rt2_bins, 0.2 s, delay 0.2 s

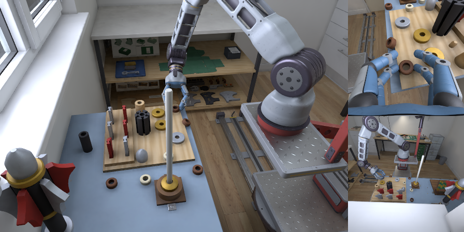R 643 -231 42, 14 78 -61, 98 -18 -1, 33, tips 18 -24 146, 18 25 146, -18 25 147, -18 -25 147. Base. Camera 790 617 686, -13 -77 -63, -99 16 1

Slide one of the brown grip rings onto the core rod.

0 128 128 144 128 128 128 192 128 126 129 128 131 129 128 131 129 128 125 129 128 128 128
